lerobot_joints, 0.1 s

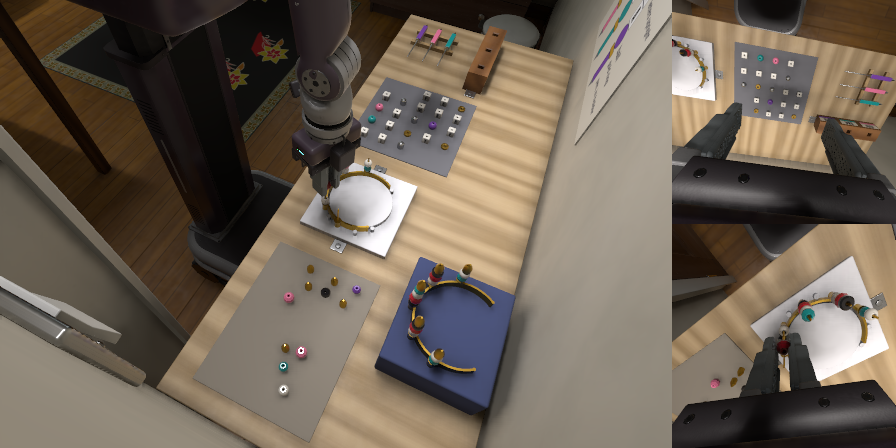R joints 0 14 83 74 -1 9 25, 327 -188 866, -1 0 -100, 39 92 -1, 16. L joints -10 23 4 133 1 20 9, 345 137 1062, 0 0 -100, 0 100 0, 94. Torso joints 832. Base. Camera 518 -566 1398, -22 49 -84, 90 44 3
{"right_j1.pos": -0.4, "right_j2.pos": 14.5, "right_j3.pos": 83.3, "right_j4.pos": 73.5, "right_j5.pos": -1.3, "right_j6.pos": 9.0, "right_j7.pos": 24.6, "right_grip.pos": 17, "left_j1.pos": -10.2, "left_j2.pos": 22.7, "left_j3.pos": 3.9, "left_j4.pos": 133.4, "left_j5.pos": 0.8, "left_j6.pos": 20.1, "left_j7.pos": 9.4, "left_grip.pos": 100, "t1.pos": 831.7, "forward.pos": 0.0, "left.pos": 0.0, "turn_left.pos": 0.0}

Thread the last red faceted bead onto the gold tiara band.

{"right_j1.pos": -0.5, "right_j2.pos": 15.4, "right_j3.pos": 83.4, "right_j4.pos": 72.8, "right_j5.pos": -1.5, "right_j6.pos": 8.7, "right_j7.pos": 24.8, "right_grip.pos": 10, "left_j1.pos": -10.2, "left_j2.pos": 22.7, "left_j3.pos": 3.9, "left_j4.pos": 133.4, "left_j5.pos": 0.8, "left_j6.pos": 20.1, "left_j7.pos": 9.4, "left_grip.pos": 100, "t1.pos": 831.7, "forward.pos": 0.0, "left.pos": -0.2, "turn_left.pos": 0.0}
